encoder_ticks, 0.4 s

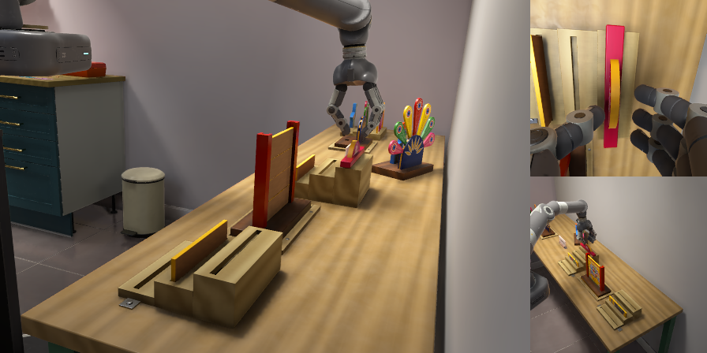R joints -32 77 -42 39 16 79 7, 817 225 188, 12 -6 -99, 91 -38 14, 32, tips 0 -28 176, 30 26 178, 0 27 178, -30 27 178. Torso joints 862. Base. Camera 527 -975 386, 5 96 -28, 100 -3 6
1689,2925,1570,2492,2229,2947,2131,32,0,-28,176,30,26,178,0,27,178,-30,27,178,862,0,0,2048

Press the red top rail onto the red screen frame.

1688,2925,1573,2500,2237,2932,2133,32,0,-29,175,30,26,178,0,27,178,-30,27,178,862,0,0,2048
